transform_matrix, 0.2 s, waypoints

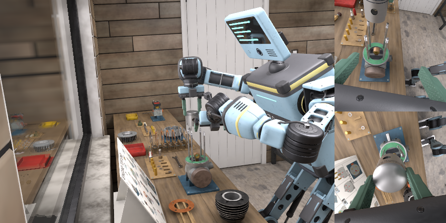R 471 -107 346, -1 2 -100, -100 8 1, 56. L 439 48 310, -12 -78 -62, -99 17 -2, 110. Base. Camera 840 1206 672, -18 -96 -23, -98 20 -6
right matrix: -0.077 -0.997 -0.005 0.471 -0.997 0.077 0.015 -0.107 -0.015 0.006 -1.000 0.346; gripper: 0.056
left matrix: -0.115 -0.986 -0.122 0.439 -0.605 0.167 -0.778 0.048 0.788 -0.016 -0.616 0.310; gripper: 0.110
base: 0.000 0.000 0.000

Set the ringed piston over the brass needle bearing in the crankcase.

right matrix: -0.008 -1.000 -0.012 0.466 -1.000 0.008 0.021 -0.084 -0.021 0.012 -1.000 0.342; gripper: 0.046
left matrix: -0.114 -0.986 -0.122 0.438 -0.606 0.167 -0.778 0.048 0.787 -0.015 -0.616 0.310
